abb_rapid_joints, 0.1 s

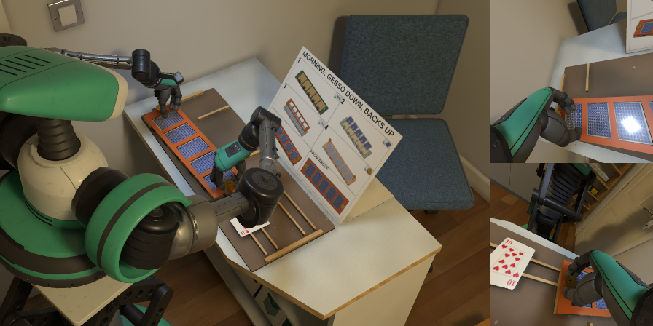R joints 69 11 -82 51 104 -91 -113, 457 -23 824, -1 -1 -100, -87 50 0, 20, tips 15 29 125, 24 63 125, 6 64 125, -10 43 56, -22 42 51. L joints 73 62 -87 101 54 -61 67, 517 273 872, -16 -13 -98, -94 -29 19, 34, tips 15 -22 124, 24 -71 125, 6 -72 125, -10 -40 65, -22 -39 59. Torso joints 299. Base. Camera -325 -750 2099, 51 44 -74, 66 -75 1
T_ROB_R: MoveAbsJ [69.5,10.9,-82.4,51.0,103.8,-91.3,-112.6], vmax, fine, tool0;
T_ROB_R: g_MoveTo 19.9;
T_ROB_R: Set_thumb [14.7,28.8,124.6];
T_ROB_R: Set_index [23.6,63.3,125.4];
T_ROB_R: Set_middle [6.2,64.3,125.3];
T_ROB_R: Set_ring [-9.9,43.4,55.9];
T_ROB_R: Set_little [-22.0,41.7,50.6];
T_ROB_L: MoveAbsJ [72.9,61.7,-86.6,100.8,54.4,-61.2,67.3], vmax, fine, tool0;
T_ROB_L: g_MoveTo 34.4;
T_ROB_L: Set_thumb [15.0,-22.0,124.4];
T_ROB_L: Set_index [23.7,-71.0,125.3];
T_ROB_L: Set_middle [6.2,-71.9,125.0];
T_ROB_L: Set_ring [-10.3,-40.0,65.4];
T_ROB_L: Set_little [-21.6,-39.1,59.2];
Set_torso [299.1];
Set_base [0.0,0.0,0.0];

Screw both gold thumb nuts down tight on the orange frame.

T_ROB_R: MoveAbsJ [69.4,10.9,-82.4,50.8,103.8,-91.3,-112.7], vmax, fine, tool0;
T_ROB_R: g_MoveTo 4.8;
T_ROB_R: Set_thumb [17.2,40.9,121.5];
T_ROB_R: Set_index [21.6,55.4,123.4];
T_ROB_R: Set_middle [6.2,57.3,122.7];
T_ROB_R: Set_ring [-10.0,43.6,55.9];
T_ROB_R: Set_little [-21.7,41.7,50.5];
T_ROB_L: MoveAbsJ [72.0,66.1,-86.4,97.4,61.9,-48.3,43.1], vmax, fine, tool0;
T_ROB_L: g_MoveTo 35.4;
T_ROB_L: Set_thumb [14.8,-21.3,124.6];
T_ROB_L: Set_index [23.7,-71.6,125.5];
T_ROB_L: Set_middle [6.2,-71.8,125.2];
T_ROB_L: Set_ring [-10.3,-40.0,66.4];
T_ROB_L: Set_little [-20.5,-39.0,59.7];
